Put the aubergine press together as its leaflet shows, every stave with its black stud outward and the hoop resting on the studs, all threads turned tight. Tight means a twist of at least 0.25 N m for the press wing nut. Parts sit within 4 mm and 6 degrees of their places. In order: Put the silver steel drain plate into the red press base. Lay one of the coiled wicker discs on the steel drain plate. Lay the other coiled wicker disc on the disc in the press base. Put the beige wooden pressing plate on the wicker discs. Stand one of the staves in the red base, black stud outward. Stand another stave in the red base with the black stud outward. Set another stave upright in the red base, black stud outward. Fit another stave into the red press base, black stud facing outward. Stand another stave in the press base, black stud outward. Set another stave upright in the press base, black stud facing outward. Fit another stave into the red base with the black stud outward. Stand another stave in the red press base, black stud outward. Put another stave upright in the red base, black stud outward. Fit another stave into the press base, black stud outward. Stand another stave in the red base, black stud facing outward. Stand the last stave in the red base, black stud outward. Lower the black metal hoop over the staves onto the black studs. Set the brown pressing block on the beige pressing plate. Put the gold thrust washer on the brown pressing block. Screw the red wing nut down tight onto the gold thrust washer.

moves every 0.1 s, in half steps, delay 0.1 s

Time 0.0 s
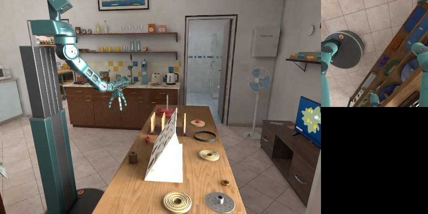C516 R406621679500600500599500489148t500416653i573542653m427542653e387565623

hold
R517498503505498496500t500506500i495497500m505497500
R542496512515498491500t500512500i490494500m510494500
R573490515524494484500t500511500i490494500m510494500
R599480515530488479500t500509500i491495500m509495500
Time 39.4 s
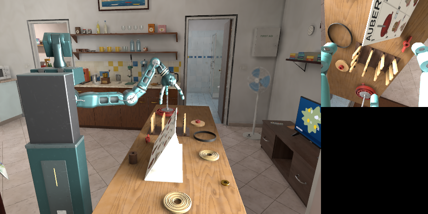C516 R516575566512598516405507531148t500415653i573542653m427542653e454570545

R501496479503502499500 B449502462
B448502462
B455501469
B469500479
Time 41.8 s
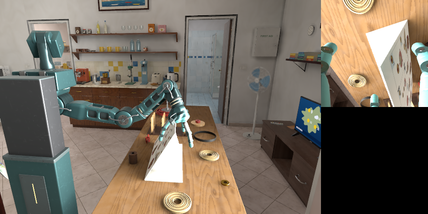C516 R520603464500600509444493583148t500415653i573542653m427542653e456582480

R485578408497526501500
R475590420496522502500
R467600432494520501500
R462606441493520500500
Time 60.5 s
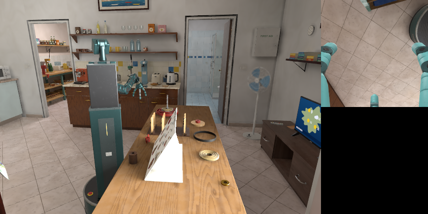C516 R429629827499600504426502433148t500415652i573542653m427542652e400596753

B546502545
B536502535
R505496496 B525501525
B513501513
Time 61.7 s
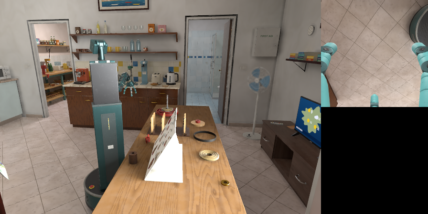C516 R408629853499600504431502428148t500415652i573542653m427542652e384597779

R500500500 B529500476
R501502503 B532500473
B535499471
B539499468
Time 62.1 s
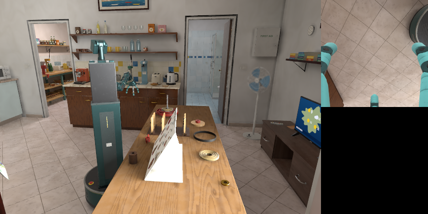C516 R415629864499600504426502432148t500415652i573542653m427542652e387597791

B542499466
B545498464
B548498461
B551498460
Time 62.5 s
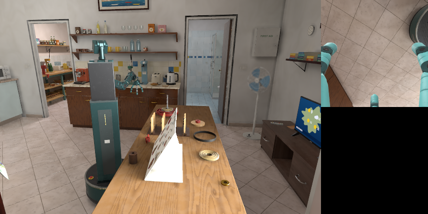C516 R426629875499600504421502439148t500415652i573542653m427542652e390597803

B554498460
B556497457
B558497455
B561497455
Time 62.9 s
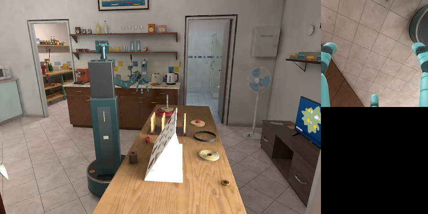C516 R442629890500600504414502449148t500415652i573542653m427542652e398597822

B564497455
R502500501 B566496453
B567496451
B569496451
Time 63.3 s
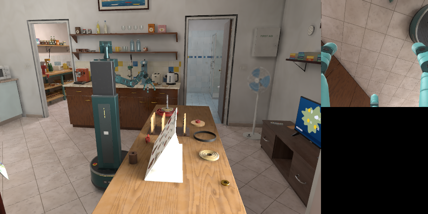C516 R466628907501600504407502463148t500415652i573542653m427542652e414596849

B570496451
B572496450
B574496449
B575496448
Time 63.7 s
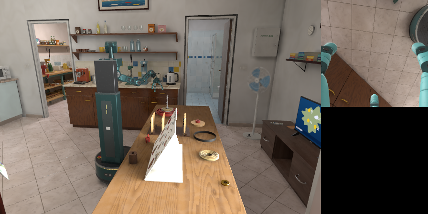C516 R488628918501600504403502476148t500415652i573542653m427542652e426596865

B575496447
B576495446
B577495445
B577495446
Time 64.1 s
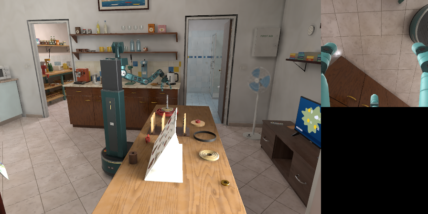C516 R522628929502600504400502495148t500415652i573542653m427542652e453596890

B578496447
B578496446
B577496445
B577495444
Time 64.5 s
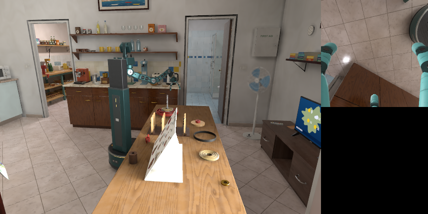C516 R552629934502600503401502511148t500415652i573542653m427542652e479596907

B578495445
B577495447
B576496448
B574496449
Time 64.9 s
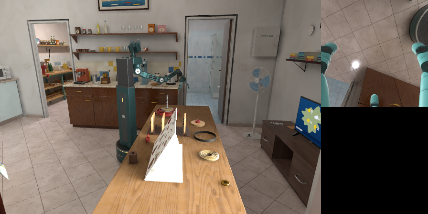C516 R584629932503600503404502528148t500415652i573542653m427542652e507596918

B573496449
B572496449
B571496451
B570496453
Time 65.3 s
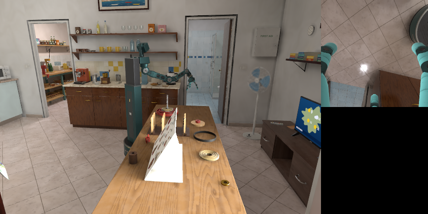C516 R609628927503600502409502541148t500415652i573542653m427542652e527596924

B568497455
B565497457
B563497457
B562497458
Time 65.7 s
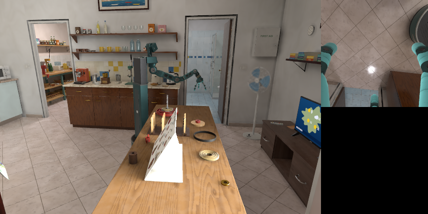C516 R638629917503600502417502555148t500415652i573542653m427542652e560596927

B559498462
B557498463
B554498464
B552499465
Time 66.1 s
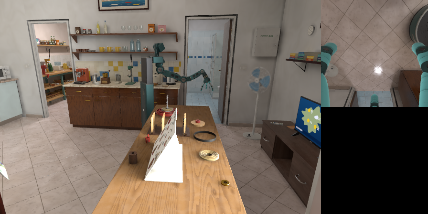C516 R658629906504600501424502565148t500415652i573542653m427542652e582596926

R498500499 B549499468
B546499469
B542499470
B539499473
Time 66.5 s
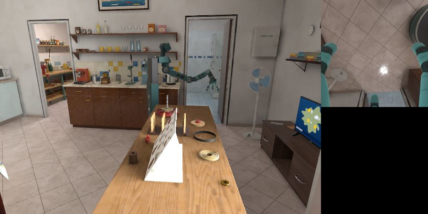C516 R674629896504600501431502572148t500415652i573542653m427542652e600596923

R497498501 B537499475
B534500478
B530500481
B526500482
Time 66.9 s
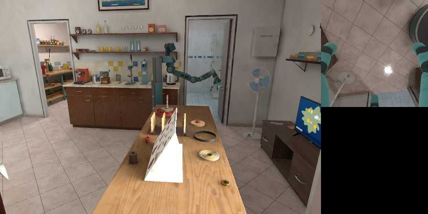C516 R684629889504600501436502577148t500415652i573542653m427542652e611597921

R499498502 B523500483
B520500485
B516500487
B512500490
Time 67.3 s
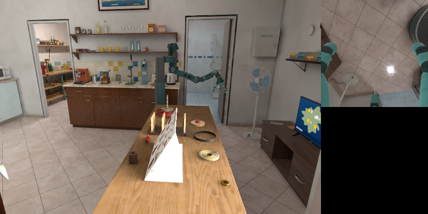C516 R691629883504600501440502580148t500415652i573542653m427542652e621596918

B509500492
B505500494
hold
hold
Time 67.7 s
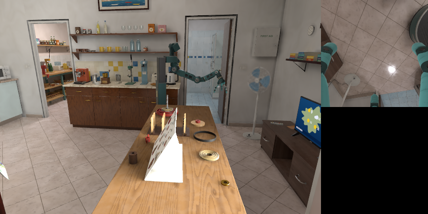C516 R693629881504600501441502580148t500415652i573542653m427542652e623596917

hold
hold
hold
hold
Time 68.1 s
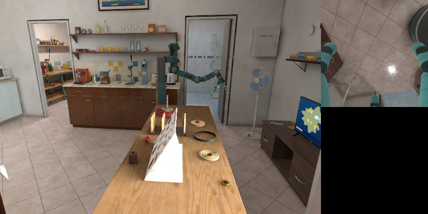C516 R693629881504600501441502581148t500415652i573542653m427542652e623596917

B501500499
B504500498
B507500495
B510500492
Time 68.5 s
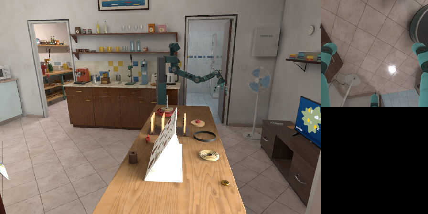C516 R693628880504600501441502581148t500415652i573542653m427542652e624596917

B514500489
B517500487
B521500485
B524500483
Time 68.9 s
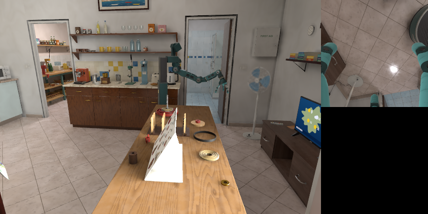C516 R698628874504600500445502583148t500415652i573542653m427542652e630596914

B527500480
R501500498 B530499477
B533499474
B536499473
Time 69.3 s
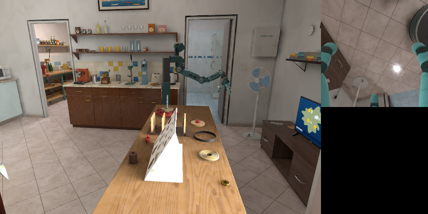C516 R705628864504600500451502587148t500415652i573542653m427542652e640596908

B539499471
B542499467
B545499465
R501502498 B548498463
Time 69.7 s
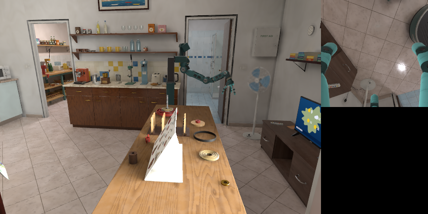C516 R715628851504600500459502591148t500415652i573542653m427542652e654596900

B551498460
B553498459
B555498458
B557498455
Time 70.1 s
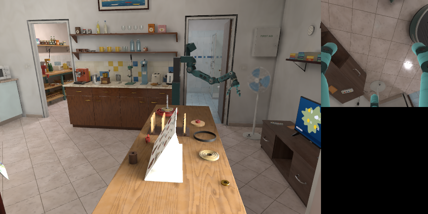C516 R725629831504600499470502596148t500415652i573542653m427542652e671596888

B560497453
B562497451
B564497451
B566497450
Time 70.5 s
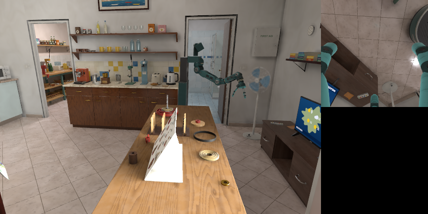C516 R733628806504600499485502599148t500415652i573542653m427542652e687596870

B568496448
B569496446
B570496447
B572496446
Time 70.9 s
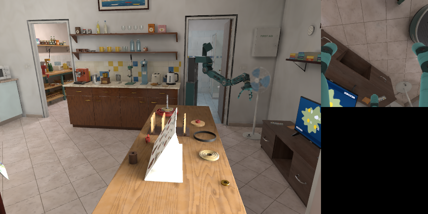C516 R737628778504600498501502600148t500415652i573542653m427542652e703596848

R498500499 B573496444
B574496443
B576495442
B576495441
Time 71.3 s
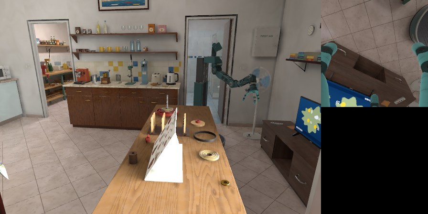C516 R738628751503600497516502599148t500415652i573542653m427542652e713596829

B577495442
B577496443
B578495441
B577495440
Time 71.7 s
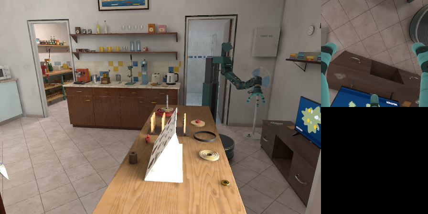C516 R732628715503600497535502594148t500415652i573542653m427542652e725596793

B578495441
B578495443
B578495441
B577495443
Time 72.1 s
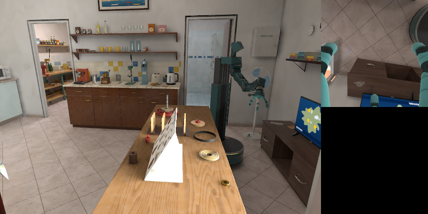C516 R722628688502600497550502587148t500415652i573542653m427542652e727596770

B577496444
B576496444
B575496444
B574496444
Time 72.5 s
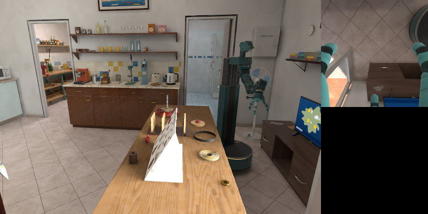C516 R707629661501600496565502576148t500415652i573542653m427542652e726596740

B574496446
B572496447
B570496448
B568497449
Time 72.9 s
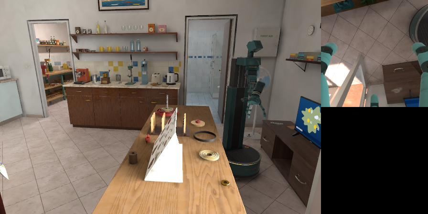C516 R687629637501600496577502564148t500415652i573542653m427542652e720596712

B568497451
B566497452
B564497452
R500500500 B562497454
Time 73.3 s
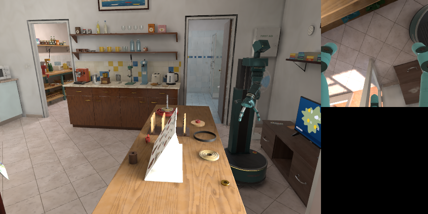C516 R666629618500600496586502551148t500415652i573542653m427542652e710596687

B560498456
B558498458
B556498459
R500500500 B553498460
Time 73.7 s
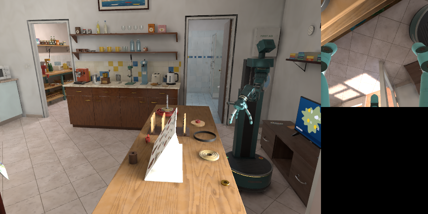C516 R643629603500600496593502538148t500415652i573542653m427542652e695596662

B550498463
B548499464
B545499467
B542499468
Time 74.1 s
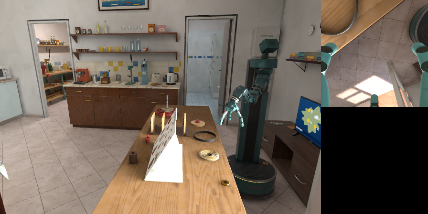C516 R627629596499600496596502528148t500415652i573542653m427542652e686596651

B540499469
B537499472
B534499475
B530499477
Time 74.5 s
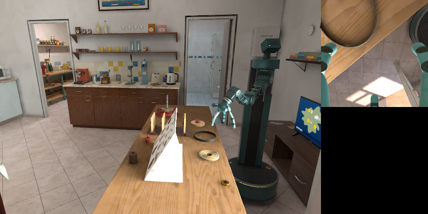C516 R610629590499600496598502518148t500415652i573542653m427542652e673596637

R502498501 B527500480
B524500483
R503498499 B521500484
B518500485
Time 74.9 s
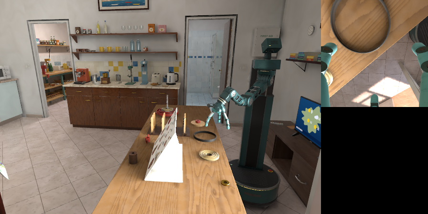C516 R602629587499600496599502514148t500415652i573542653m427542652e667596631

B515500487
B511500490
B508500492
hold
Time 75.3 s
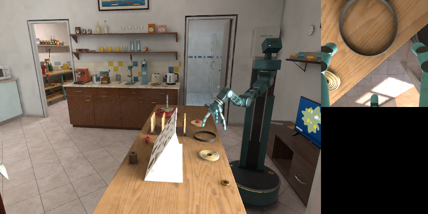C516 R596629585499600496599502510148t500415652i573542653m427542652e662596627

hold
hold
hold
hold
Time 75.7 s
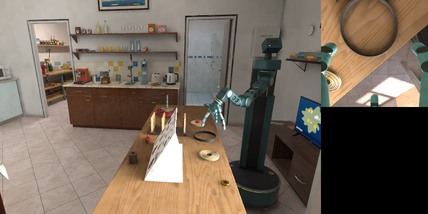C516 R596628586498600496599502510148t500415652i573542653m427542652e662596627

hold
hold
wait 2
B500500499
B500500496
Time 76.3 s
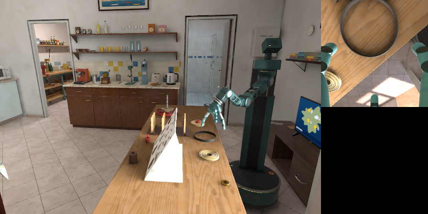C516 R595628586498600496599502510148t500415652i573542653m427542652e662596627

B500500494
B500500492
B500500490
B499500487
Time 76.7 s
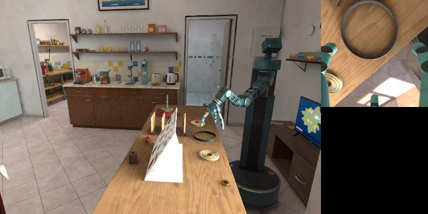C516 R594628588498600496600502509148t500415652i573542653m427542652e661596628

B499500486
B500500485
B500500484
B499500484
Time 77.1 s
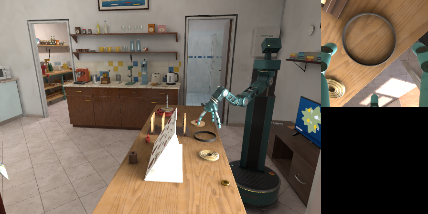C516 R589628594498600496600502504148t500415652i573542653m427542652e657596632

B499500483
B500500483
B500500482
B499500483
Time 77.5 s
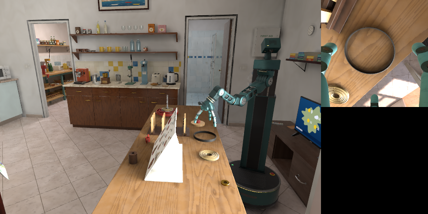C516 R585628601498600496600502499148t500415652i573542653m427542652e655596635

B499500483
B500500484
B500500485
B499500487
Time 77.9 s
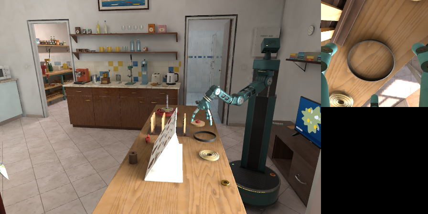C516 R580628609498600497600502494148t500415652i573542653m427542652e652596639

B499500489
B500500490
B500500492
B500500494
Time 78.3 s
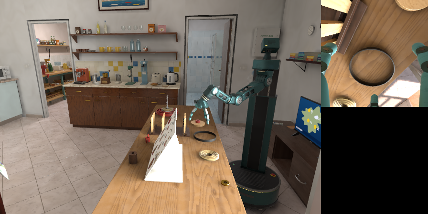C516 R577628615498600497600502491148t500415652i573542653m427542652e650596643

B500500496
hold
hold
hold
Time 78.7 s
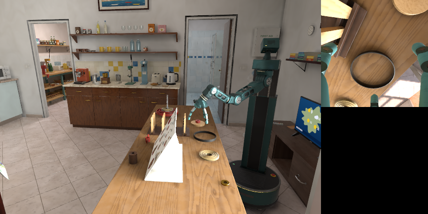C516 R576628616498600497599502490148t500415652i573542653m427542652e650596643

B500500499
B500500498
B500500497
B500500496
B500500496
